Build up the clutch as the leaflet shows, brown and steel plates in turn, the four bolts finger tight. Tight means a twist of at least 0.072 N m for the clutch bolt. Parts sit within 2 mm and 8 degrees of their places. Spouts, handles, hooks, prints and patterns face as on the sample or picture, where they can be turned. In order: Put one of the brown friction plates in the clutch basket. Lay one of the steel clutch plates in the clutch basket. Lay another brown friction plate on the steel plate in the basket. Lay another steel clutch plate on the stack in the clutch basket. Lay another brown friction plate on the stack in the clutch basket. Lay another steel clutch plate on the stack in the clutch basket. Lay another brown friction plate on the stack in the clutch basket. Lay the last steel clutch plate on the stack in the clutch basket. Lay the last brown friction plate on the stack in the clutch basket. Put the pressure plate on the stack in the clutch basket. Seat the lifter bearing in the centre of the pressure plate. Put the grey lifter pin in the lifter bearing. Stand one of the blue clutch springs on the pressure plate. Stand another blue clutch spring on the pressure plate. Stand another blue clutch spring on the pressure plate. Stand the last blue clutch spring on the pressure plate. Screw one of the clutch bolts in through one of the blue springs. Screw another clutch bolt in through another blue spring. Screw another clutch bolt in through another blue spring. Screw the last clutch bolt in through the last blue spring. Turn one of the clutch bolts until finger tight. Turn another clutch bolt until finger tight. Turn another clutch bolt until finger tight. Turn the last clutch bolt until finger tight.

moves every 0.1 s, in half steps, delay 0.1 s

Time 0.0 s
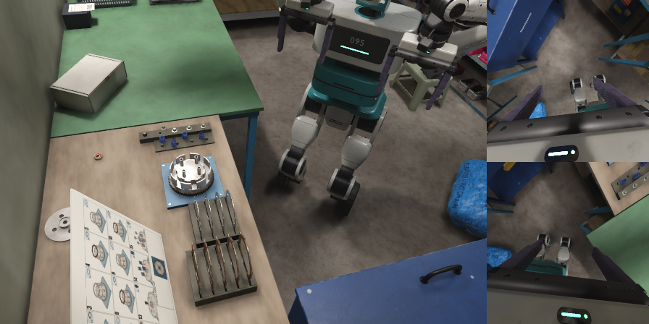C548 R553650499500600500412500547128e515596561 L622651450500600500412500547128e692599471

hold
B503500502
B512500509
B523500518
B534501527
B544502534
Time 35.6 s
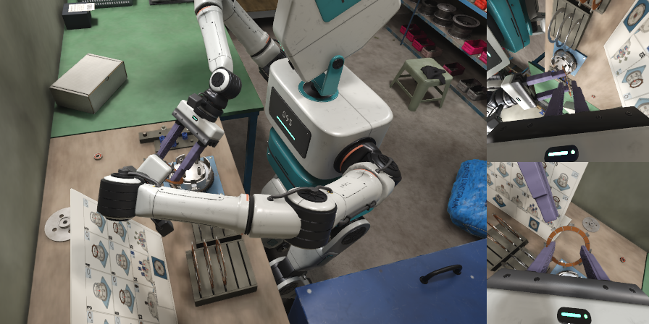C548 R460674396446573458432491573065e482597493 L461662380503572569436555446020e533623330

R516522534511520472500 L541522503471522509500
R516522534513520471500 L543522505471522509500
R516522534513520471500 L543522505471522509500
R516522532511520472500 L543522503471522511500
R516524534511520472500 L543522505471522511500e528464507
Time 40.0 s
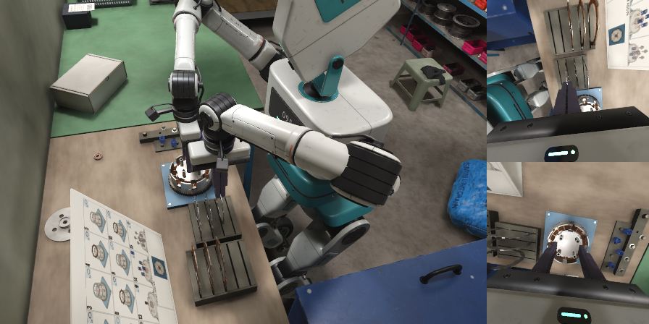C548 R471689419496600498471501596055e473607495 L495677383500600500403500474001e553598336

R485410494486486525500 L477412496510492496500e498492513
R485416493486486525500 L456430493517488493500
R485434484486488527500e528476524 L435458489523482490500
R487452474486488527500e525480514 L420482485527480489500
R490474467486488527500e517486505 L414500482529478491500
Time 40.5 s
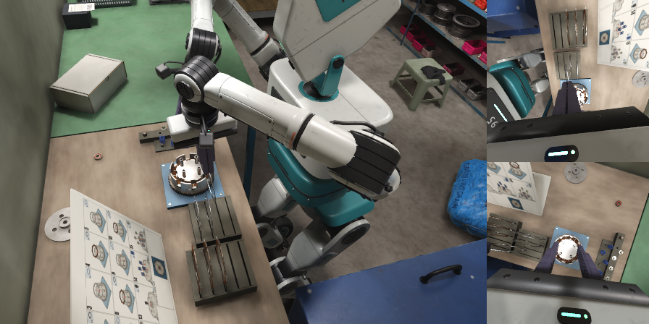C548 R467666417474595483458505591049e482599504 L486655382504599513407508465001e549598339

R492490463486488525500e510490500 L414508482529478491500
R491498461486486525500e508492497 L416508484527478491500
R491500461486486525500 L422508485527478491500
R493500461484486525500 L444508491527478491500
R493500461484486527500 L465508498527478491500
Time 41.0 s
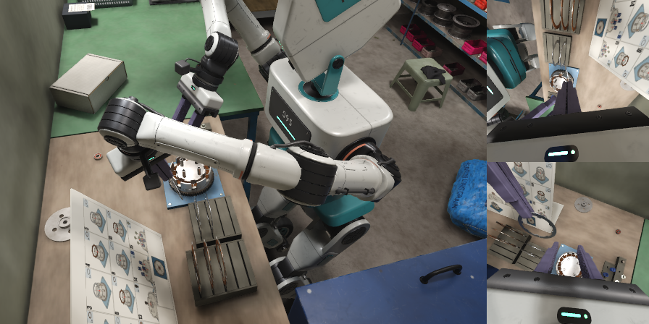C548 R464662407455583466446505584049e485596504 L463656378509591540417529452001e530612343

R496498462486488527500 L482508501527478491500
R496498462486488525500 L492510503527478491500
R496500462487488520500 L497510507527478491500
R498500466491490516500e502494477 L497508509527478491500
R500500478495496509500e505494481 L497508507523482492500
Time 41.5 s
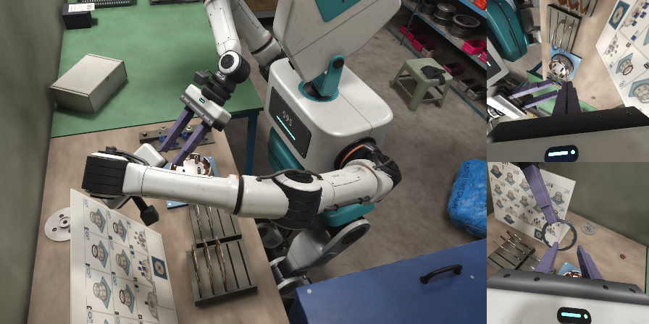C548 R463662396442565450435501576049e486595499 L458659379506576564432550446001e528621337

R502500487e502498487 L499506504519486495500
R501500496498500500500e499500496 L501504504511492496500
L500500502504496499500
hold
R500500500 L500500498500500500500
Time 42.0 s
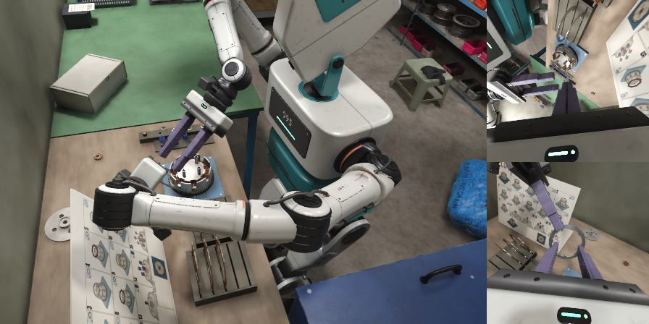C548 R463662393440561447434501575049e486594496 L458660380501566575441561447001e532625330

hold
hold
hold
R497504496
R492508491
R483516483
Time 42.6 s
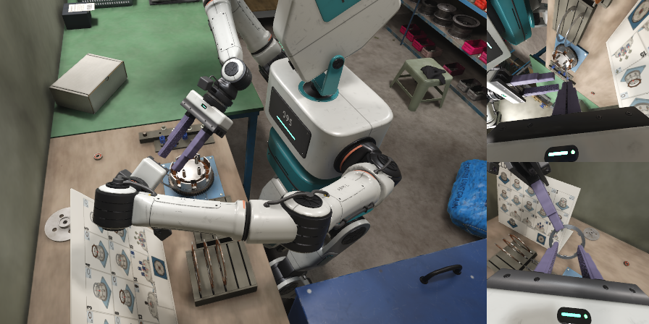C548 R463662393441561447434501575049e486594496 L458660380501566575441561447001e532625330

R478522477
R478520479
R483516485
R493508493
R498502498500500500514
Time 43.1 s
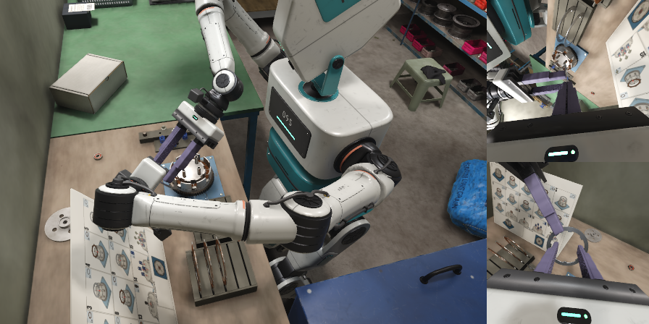C548 R458667388441561447434500575049e483597490 L458660380501566575441561447001e532625330

hold
hold
hold
hold
R500500500
hold
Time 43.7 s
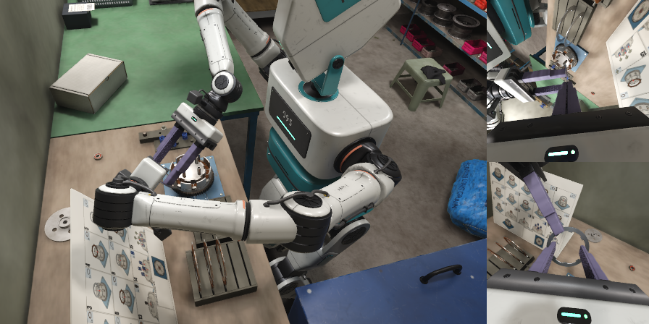C548 R458668387441561447434500575060e482597490 L458660380501566575441561447001e532625330

hold
L500500500500500500519
hold
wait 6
R501502504
R502508510
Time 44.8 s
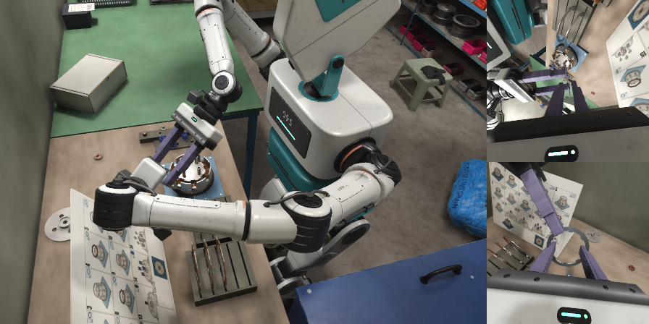C548 R458668387441561447434500575060e482597490 L458660380501566575441561447020e532625330

R503516520503502495500
R505522530506506489500 L504502497498502500500
R508524535511510482500 L512506488492506503500
R514526536514512475500 L523510478485510505500
R518524535515514471500e501498506 L535512468479516508500
